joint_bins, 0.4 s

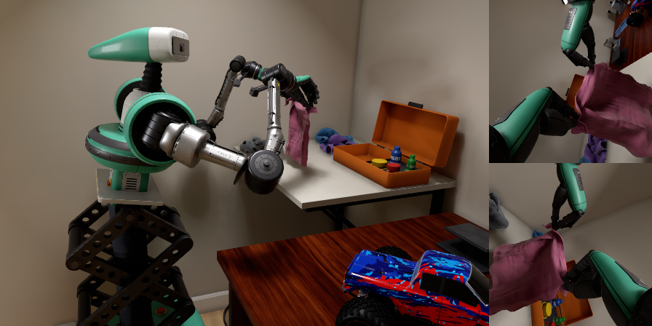R joints 74 34 -34 116 45 -75 -3, 587 -74 262, 64 -1 -77, 51 74 43, 0, tips 14 41 125, 23 50 126, 5 45 124, -12 47 122, -28 49 110. L joints 64 16 -17 115 36 -87 -19, 589 86 270, 64 -1 -77, -51 75 -43, 0, tips 14 -42 125, 22 -53 127, 4 -47 124, -13 -47 122, -27 -49 109. Torso joints 189. Base. Camera -102 -1298 498, 33 89 -31, 94 -35 1

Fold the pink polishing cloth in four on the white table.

125 130 128 135 126 126 132 1 128 128 128 128 128 128 128 128 128 128 128 128 128 128 128 123 130 128 136 127 125 131 1 128 128 128 128 128 128 128 128 128 128 128 128 128 128 128 128 128 128 128
